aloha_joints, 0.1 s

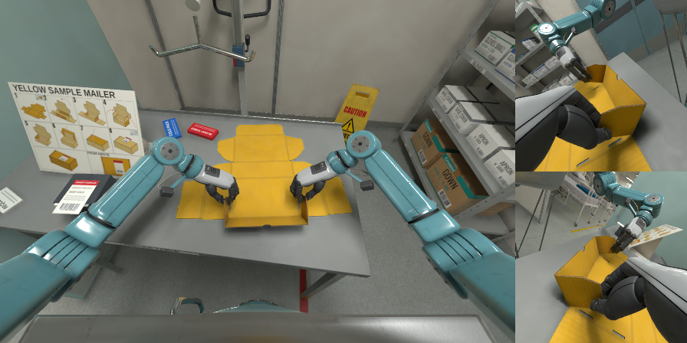R joints 34 26 -31 84 77 -86 -58, 425 -137 921, -15 9 -99, 4 100 8, 0, tips 15 41 124, 20 52 125, 5 54 125. L joints 34 25 -36 90 74 -80 -48, 415 93 922, -14 -10 -99, -11 99 -8, 0, tips 14 -40 124, 17 -52 124, 5 -53 126. Torso joints 403. Base. Head 0 52. Camera 113 0 1453, 62 0 -79, 0 -100 0
[0.591, 0.433, -0.628, 1.565, 1.290, -1.395, -0.842, 0.00, 0.014, -0.040, 0.124, 0.017, -0.052, 0.124, 0.005, -0.053, 0.126, 0.601, 0.459, -0.542, 1.472, 1.349, -1.501, -1.017, 0.00, 0.015, 0.041, 0.124, 0.020, 0.052, 0.125, 0.005, 0.054, 0.125, 0.403, 0.000, 0.000, 0.000, -0.001, 0.909]

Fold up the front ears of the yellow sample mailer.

[0.594, 0.417, -0.635, 1.506, 1.266, -1.349, -0.914, 0.00, 0.019, -0.067, 0.110, 0.020, -0.035, 0.117, 0.005, -0.041, 0.119, 0.613, 0.438, -0.553, 1.412, 1.317, -1.456, -1.082, 0.01, 0.019, 0.067, 0.110, 0.019, 0.033, 0.116, 0.005, 0.046, 0.120, 0.403, 0.000, 0.000, 0.000, 0.000, 0.908]
